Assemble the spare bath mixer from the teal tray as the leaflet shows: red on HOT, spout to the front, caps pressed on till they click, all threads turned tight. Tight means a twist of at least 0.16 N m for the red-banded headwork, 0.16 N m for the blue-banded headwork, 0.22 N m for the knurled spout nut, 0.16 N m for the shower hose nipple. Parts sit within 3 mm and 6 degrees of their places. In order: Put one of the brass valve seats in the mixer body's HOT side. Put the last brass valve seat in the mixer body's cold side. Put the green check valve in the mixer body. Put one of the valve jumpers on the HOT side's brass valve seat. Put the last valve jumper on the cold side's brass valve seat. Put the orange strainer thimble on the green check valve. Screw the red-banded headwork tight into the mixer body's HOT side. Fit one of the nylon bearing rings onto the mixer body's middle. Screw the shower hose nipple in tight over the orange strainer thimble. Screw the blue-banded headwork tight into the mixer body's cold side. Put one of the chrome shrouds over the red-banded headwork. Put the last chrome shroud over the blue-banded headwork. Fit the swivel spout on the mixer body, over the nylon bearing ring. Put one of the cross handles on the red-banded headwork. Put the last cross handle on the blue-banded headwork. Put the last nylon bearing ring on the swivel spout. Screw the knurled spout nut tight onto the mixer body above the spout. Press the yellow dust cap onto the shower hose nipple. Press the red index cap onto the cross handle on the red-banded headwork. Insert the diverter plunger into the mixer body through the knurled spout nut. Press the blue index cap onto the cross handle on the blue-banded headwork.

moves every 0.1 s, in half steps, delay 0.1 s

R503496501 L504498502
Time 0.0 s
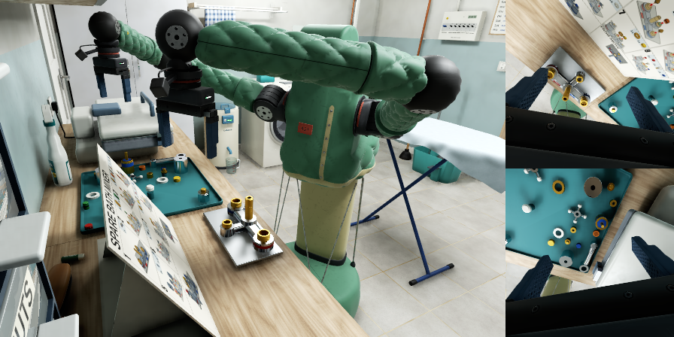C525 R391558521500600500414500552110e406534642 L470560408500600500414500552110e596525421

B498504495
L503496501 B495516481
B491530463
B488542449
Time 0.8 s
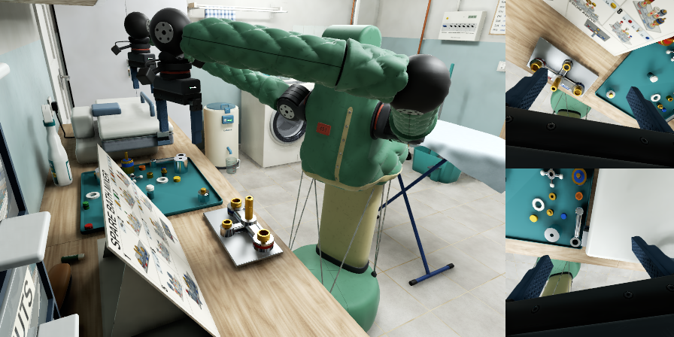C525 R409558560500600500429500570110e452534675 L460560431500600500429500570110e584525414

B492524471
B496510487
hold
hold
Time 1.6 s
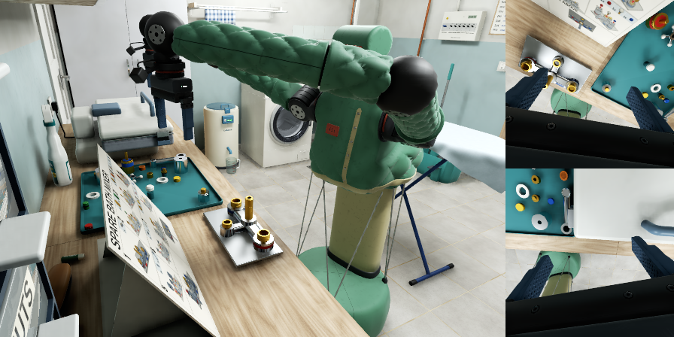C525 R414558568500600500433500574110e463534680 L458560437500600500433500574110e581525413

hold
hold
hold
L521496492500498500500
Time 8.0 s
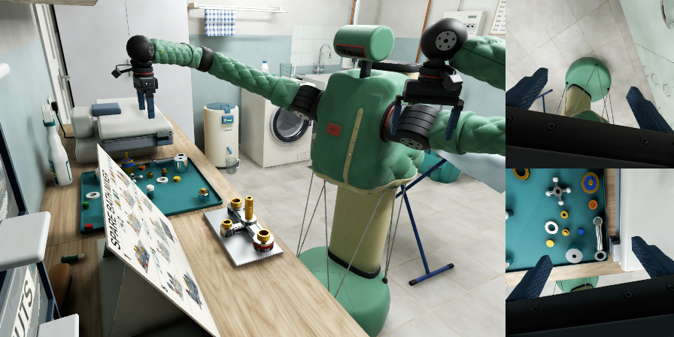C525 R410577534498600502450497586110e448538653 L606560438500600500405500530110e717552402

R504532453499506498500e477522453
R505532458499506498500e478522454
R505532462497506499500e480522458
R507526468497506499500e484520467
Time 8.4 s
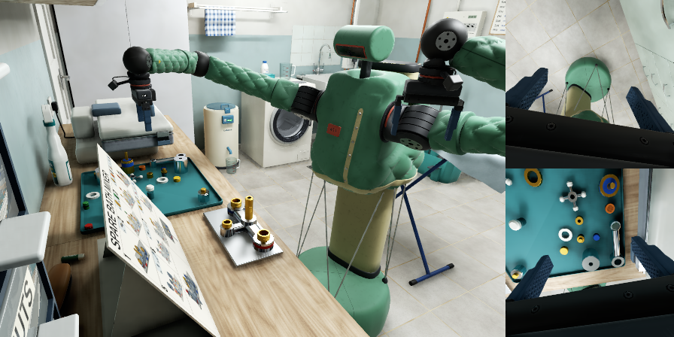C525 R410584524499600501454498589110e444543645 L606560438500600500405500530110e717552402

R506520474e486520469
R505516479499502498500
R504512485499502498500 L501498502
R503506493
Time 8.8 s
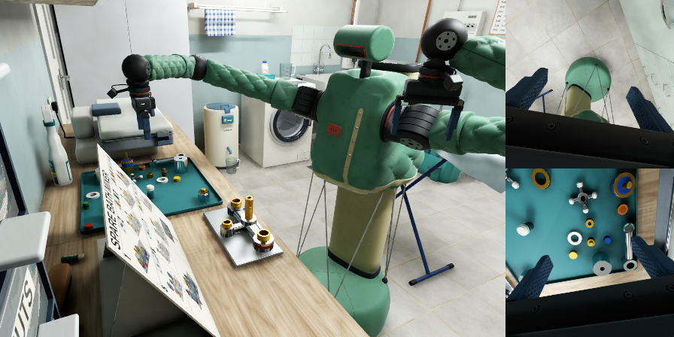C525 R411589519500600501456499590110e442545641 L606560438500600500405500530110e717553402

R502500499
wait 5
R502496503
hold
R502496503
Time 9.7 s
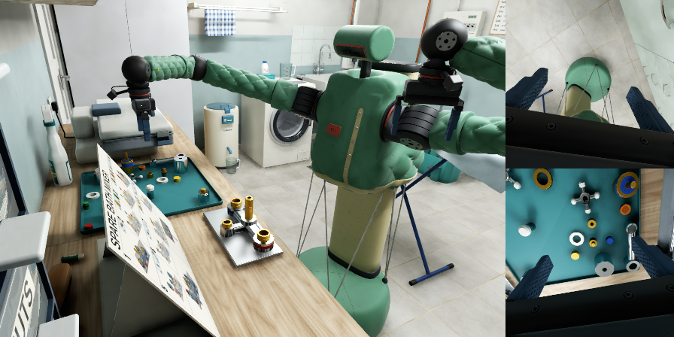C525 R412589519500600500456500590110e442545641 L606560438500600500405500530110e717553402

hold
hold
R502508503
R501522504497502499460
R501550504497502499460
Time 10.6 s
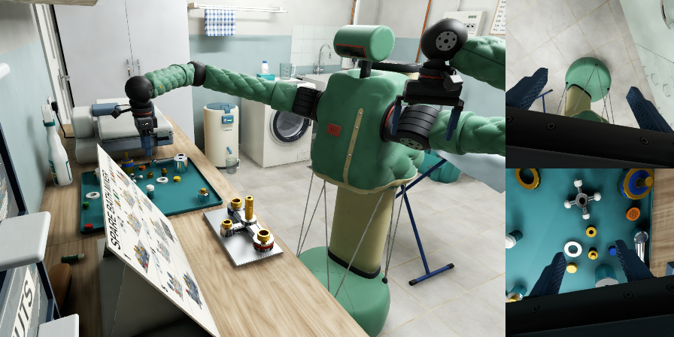C525 R411610520500600500457500590048e440554643 L606560438500600500405500530110e717553402

R503564505e495516493
R502540503
R501524502
R501510502
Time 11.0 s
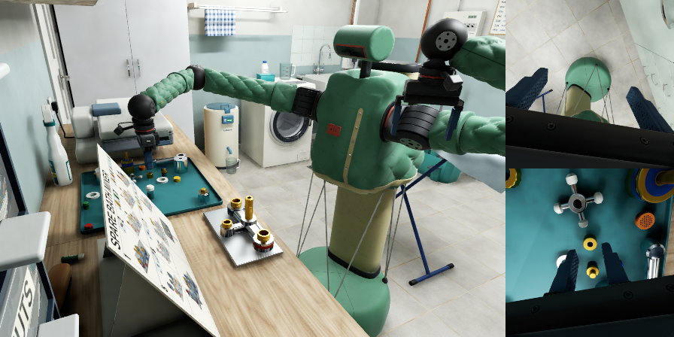C525 R412620520500600500457500590034e440556643 L606560438500600500405500530110e717553402

hold
hold
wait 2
R501504502
R501514502
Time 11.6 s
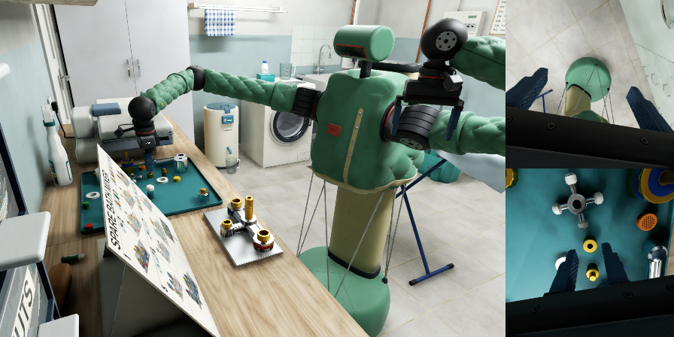C525 R412621520500600500457500590034e440557643 L606560438500600500405500530110e717553402

R501520502
R501522502
R501516502
R501510502
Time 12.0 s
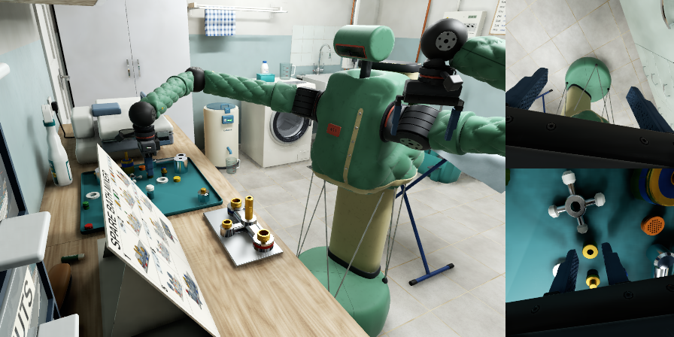C525 R412627520500600500457500590034e440559643 L606560438500600500405500530110e717553402

hold
hold
R501496502500500500466
hold
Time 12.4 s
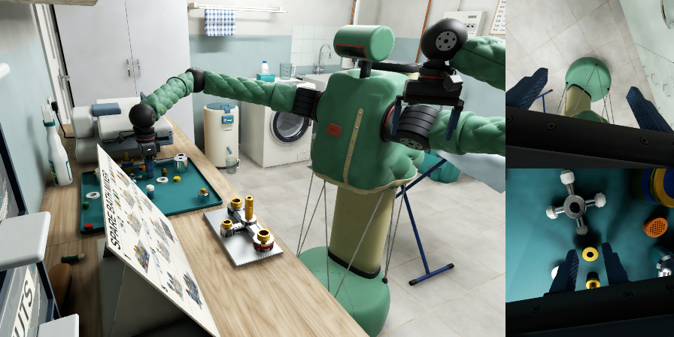C525 R412627520500600500457500590032e440559643 L606560438500600500405500530110e717553402

hold
hold
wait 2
R501486502
R506470498
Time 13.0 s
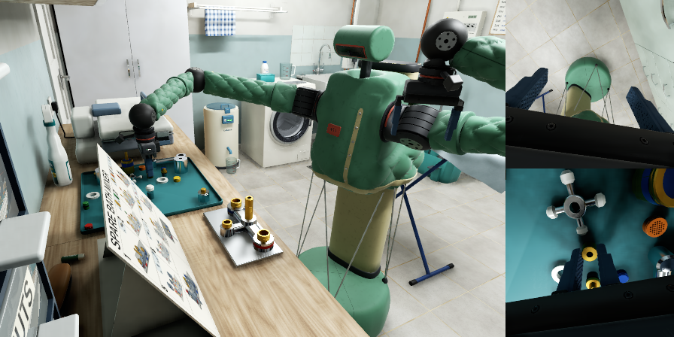C525 R412627520500600500457500590021e440559643 L606560438500600500405500530110e717553402

R519450485
R534436469e495472465
R549434451e493466451
R560438439e491470438
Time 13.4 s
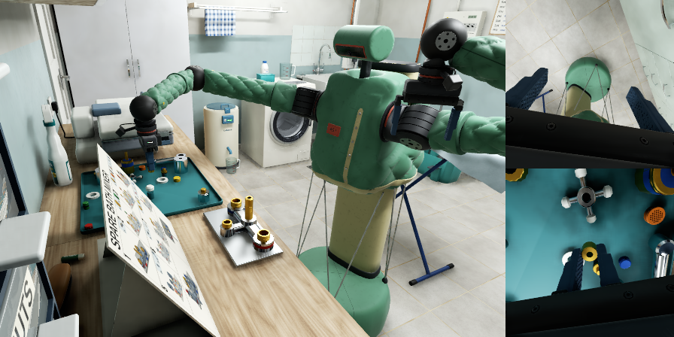C525 R416616515500600500457500590021e439554638 L606560438500600500405500530110e717552402

R568446433e492472435
R568454433e493472430
R570460429e494472424
R570464429e496474420
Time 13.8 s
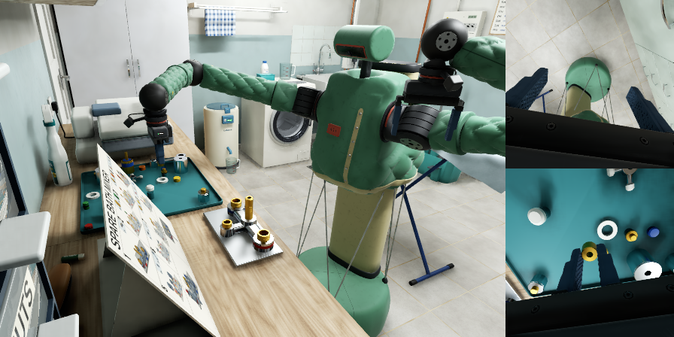C525 R431606500500600500457500590021e438547625 L606560438500600500405500530110e717552402

R572466428e497476419
R573470430e501476417
R574472427
R572474428
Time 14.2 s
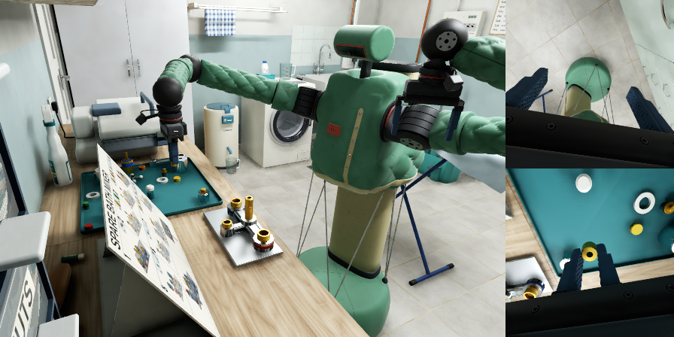C525 R447599484500600500457500590021e439541608 L606560438500600500405500530110e717553402

R574478427
R572482428e511482407
R575484426e516480404
R576484428e519484404
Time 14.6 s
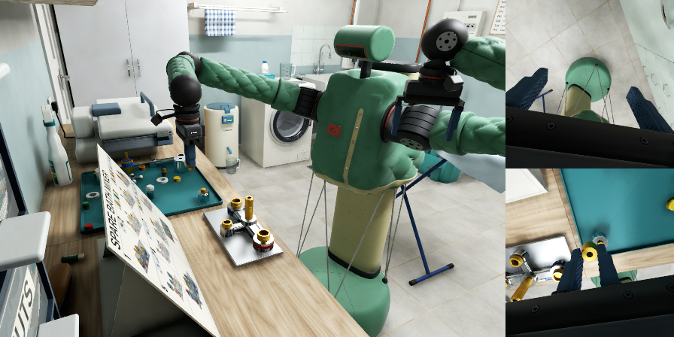C525 R463595468500600500457500590021e441536590 L606560437500600500405500530110e717552402

R575488426e520490403
R572490428e523494404
R572494428e526496404
R575498426e531498401
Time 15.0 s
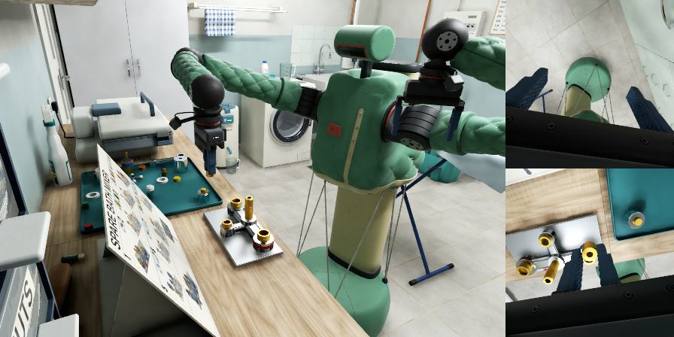C525 R479593451500600500457500590021e446533571 L607560437500600500405500530110e717552402

R575502426e534502401
R575506426e536508402
R574512427e539510402
R571520431e542514405
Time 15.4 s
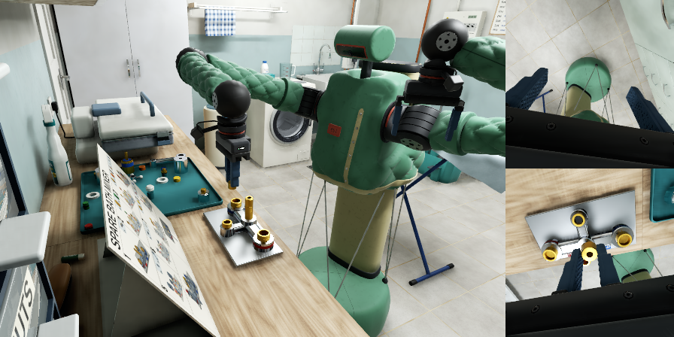C525 R496595434500600501457500590021e454532551 L607560437500600500405500530110e717552402

R566532434
R561542441
R542548459
R526548477
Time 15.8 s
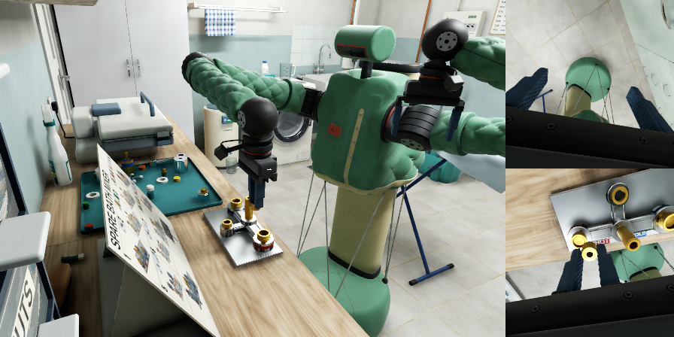C525 R509603420500600501457500590021e461537536 L607560437500600500405500530110e716552402

R513538491
R504522499
R502508503
hold
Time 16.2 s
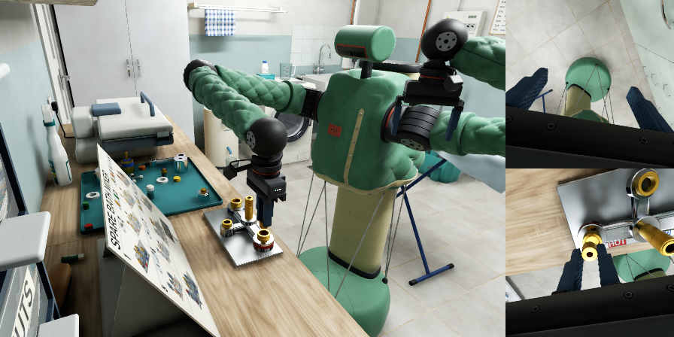C525 R512611418500600500457500590021e462540534 L606560438500600500405500530110e716552402

R499498503
hold
hold
hold
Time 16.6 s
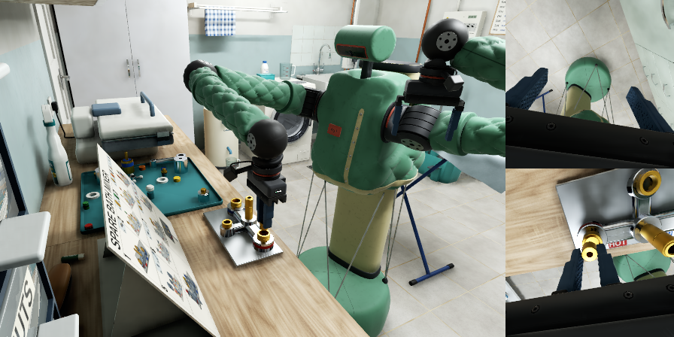C525 R512611418500600500457500590021e462540534 L607560437500600500405500530110e717552402

hold
R501494504
hold
R499496503
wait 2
R501502504
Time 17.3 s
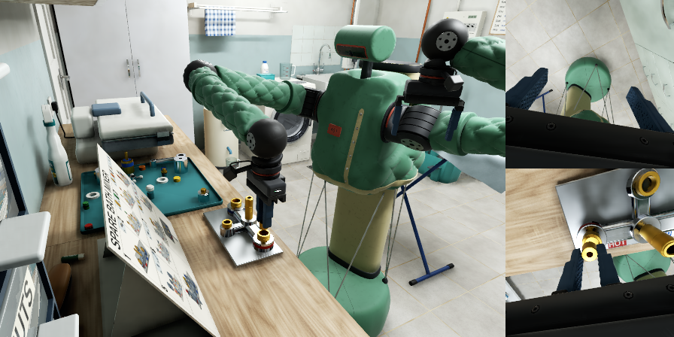C525 R512611418500600500457500590021e462540534 L607560438500600500405500530110e717552402

R501506504
R500508507
R500508507
R502510506e505506489
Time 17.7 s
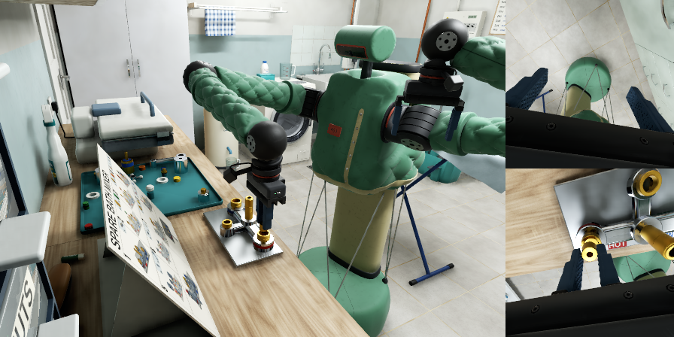C525 R512613418500600500457500590021e461541534 L607560438500600500405500530110e717552402

R501508504e506506488
R499504503e505508489
R499504503e504514488
R499504503e504514488
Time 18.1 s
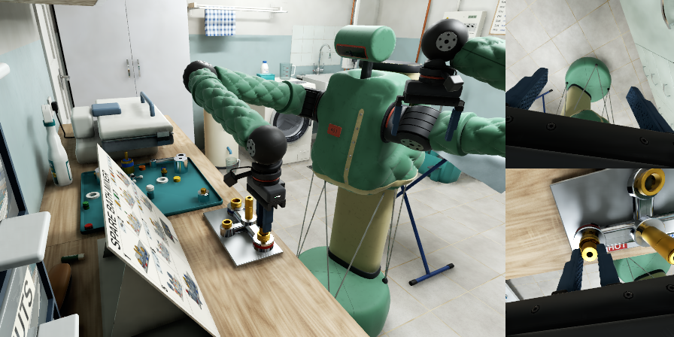C525 R512615419500600500457500590021e461541534 L607560437500600500405500530110e717552402

R501504504e504514488
R499502503e504512488
Re505510487
hold
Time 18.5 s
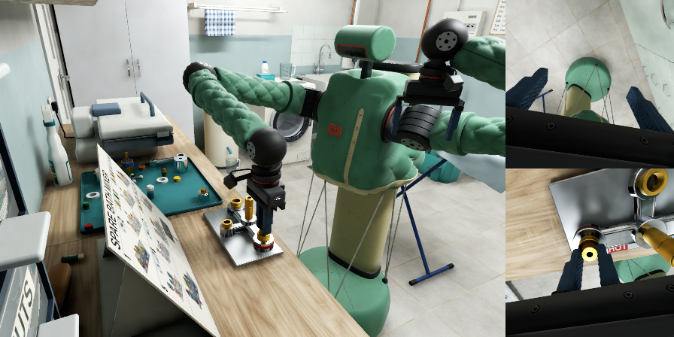C525 R512616419500600500457500590021e461542534 L607560438500600500405500530110e717552402

hold
R499500503
R499504503
R499504503
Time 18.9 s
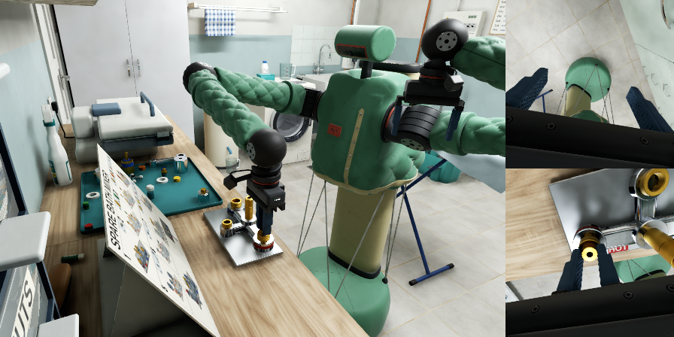C525 R512617419500600500457500590021e461542534 L607560438500600500405500530110e717552402

R499502503
hold
R499500503499500503510
hold
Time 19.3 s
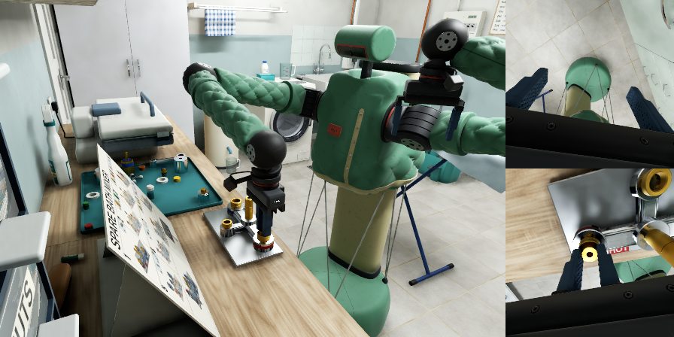C525 R512618419500600500457500590021e461542533 L607560438500600500405500530110e717552402

hold
hold
hold
hold
R501482504
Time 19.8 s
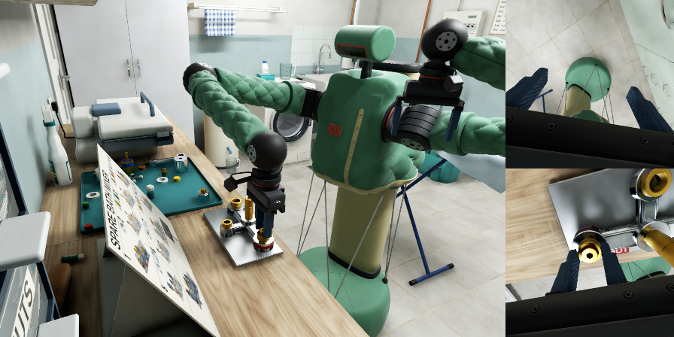C525 R512618419499600500457500590031e461542533 L606560438500600500405500530110e716552402

R497466507500502500500
R486446515500506500500
R469432526498510501500
R450424540498516501500
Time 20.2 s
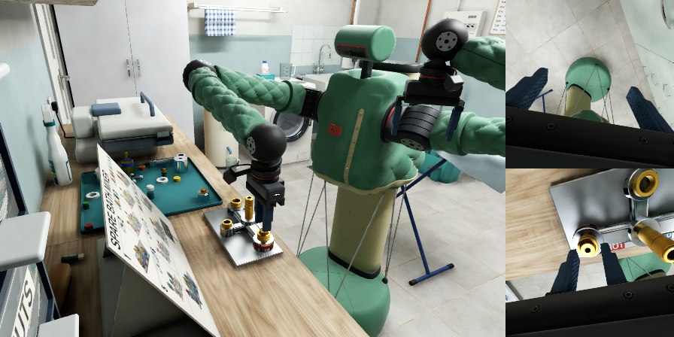C525 R509610420499600500460500592031e460537538 L607560437500600500405500530110e716552402

R439432552499520503500
R427446560498522504500e478472559
R421456562498524504503
R419462566501528504500
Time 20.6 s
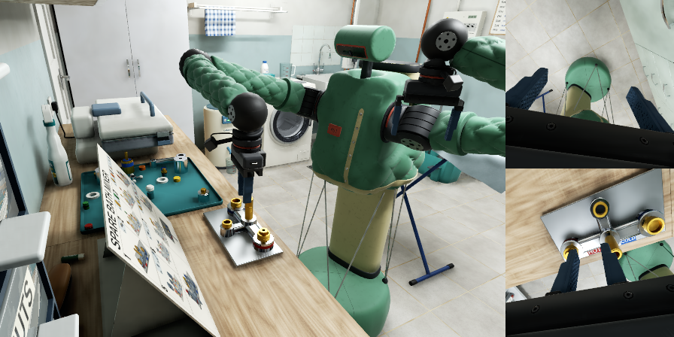C525 R495597431497600499474501597031e454530554 L606560438500600500405500530110e717552402

R417470567501528504500
R415476567499526506500e480492565
R414480569499528506500e481492564
R414482569501528504500e483496563
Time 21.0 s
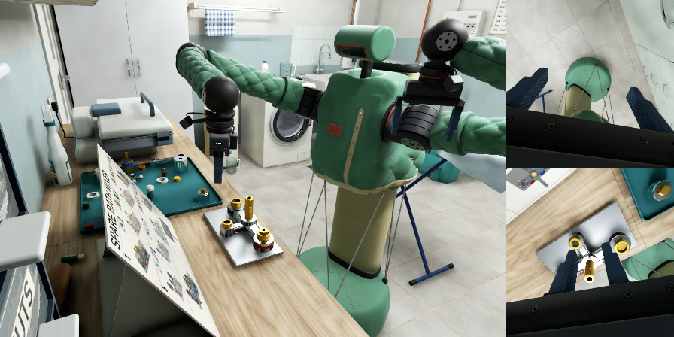C525 R477592445493600499494501600034e449527571 L606560438500600500405500530110e717552402

R414486569501528504500e485500559
R413492570501528504500e485504559
R416492568501526504500
R417494570502526506500
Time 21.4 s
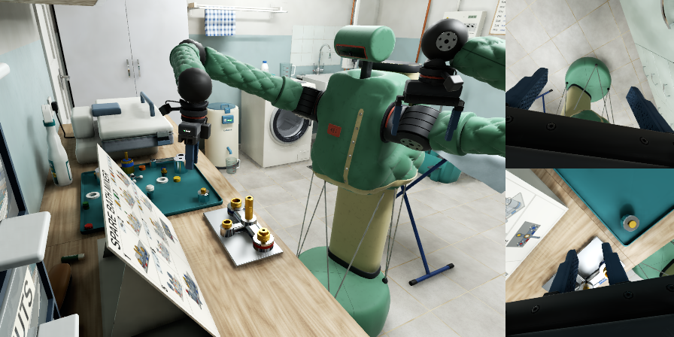C525 R458589460490600501516501599034e445527587 L606560438500600500405500530110e717552402

R415498571502528506500
R414500569503528505500e491508547
R411502572502528503500e493508546
R417502570501526504500e494510543
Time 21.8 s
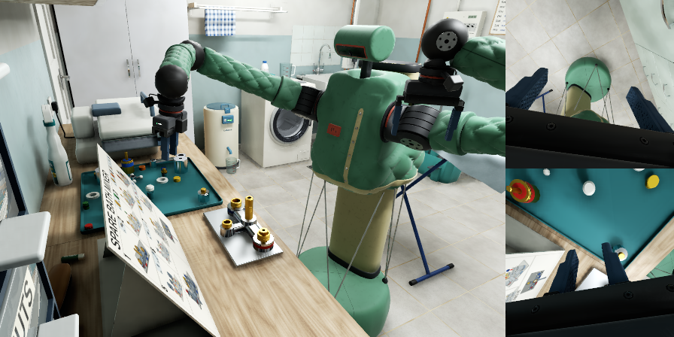C525 R439590474487599505536500593034e443528600 L606560438500600500405500530110e717552402

R417506570502528506500e493516539
R414508569503528505500e493516536
R416512568503528505500e494516531
R417512570503528505500e496516529
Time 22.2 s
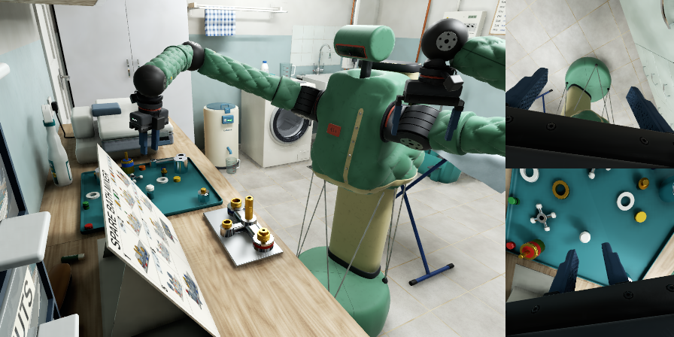C525 R420592489486599509554500584034e442530611 L606560438500600500405500530110e717552402

R415516571502528503500e495520528
R417520570502526503500e494520523
R415522571503526505500
R420526568503526505500
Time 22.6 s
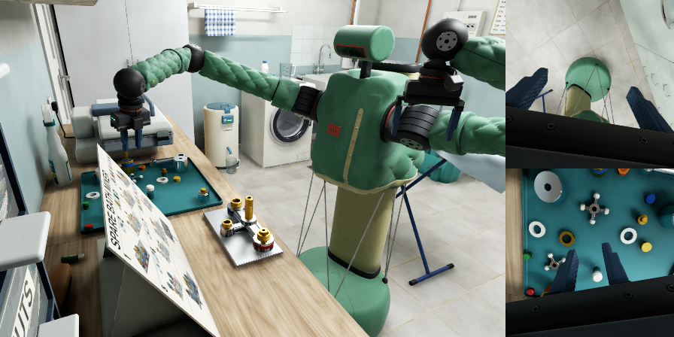C525 R402596504486598514570500571034e441534619 L606560438500600500405500530110e717552402

R419530569505528504500
R420536568505526504500e493524505
R424540565502524503500e494520502
R432548560502522503500
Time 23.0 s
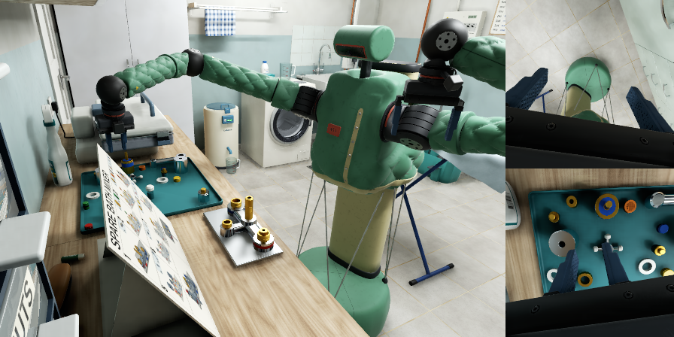C525 R384604518487597520583500555034e440539624 L606560438500600500405500530110e717553402

R439554552502520503500
R454556539504516502500
R469552526501510502500
R486538515
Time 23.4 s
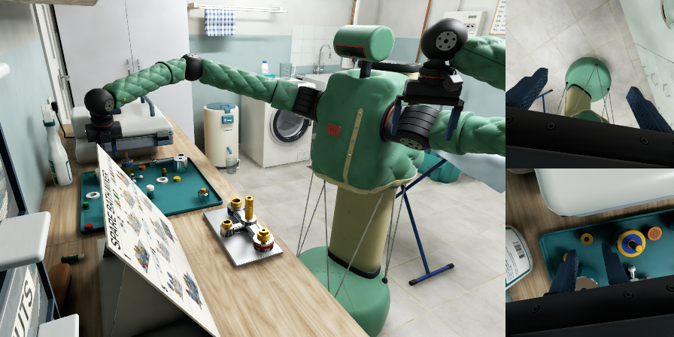C525 R372616527489596524590500544034e439545625 L606560438500600500405500530110e717553402

R497522507500502500500
hold
R503500501
hold
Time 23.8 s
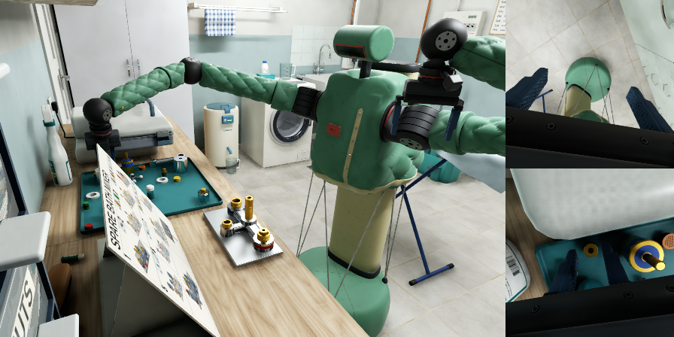C525 R370621529489596524591500542034e438546625 L606560438500600500405500530110e717553402

hold
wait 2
R503496501
hold
R503498501
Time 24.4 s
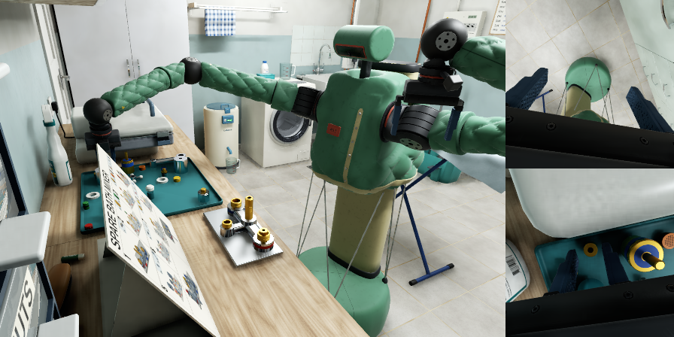C525 R371621528489596524591500542034e438546625 L606560438500600500405500530110e717553402

hold
hold
R501504502
R500512500
R500520500
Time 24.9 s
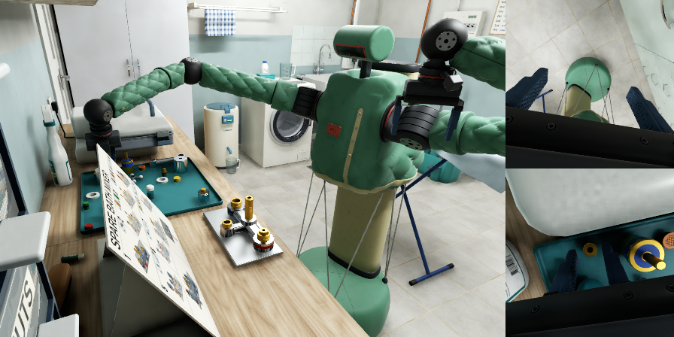C525 R371622528489596524591500542034e438547624 L606560438500600500405500530110e717553402

R501524502
R501520502
R501510502
hold
